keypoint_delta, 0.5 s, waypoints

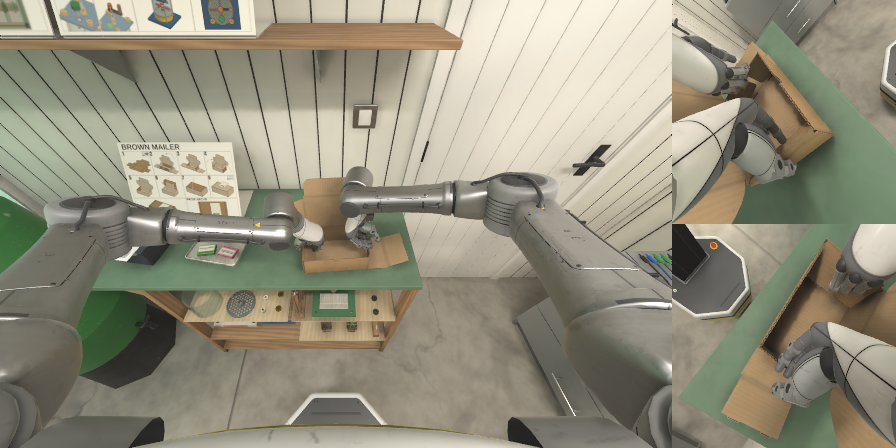R 123 612 470, 69 72 -1, -72 69 -3, 14, tips 16 35 134, 25 66 136, 7 66 135, -11 66 131. L -101 642 463, -29 93 21, -96 -27 -11, 14, tips 16 -33 135, 16 -80 136, 7 -47 80, -11 -43 72. Base. Head 0 48. Camera 695, 0 74 67, 100 0 0

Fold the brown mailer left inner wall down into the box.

R501504499503496500497502499t500500500i502509503m500500500r500505501 L500500500515504502488496499t506458479i506541485m500500495r500500494 B500500500
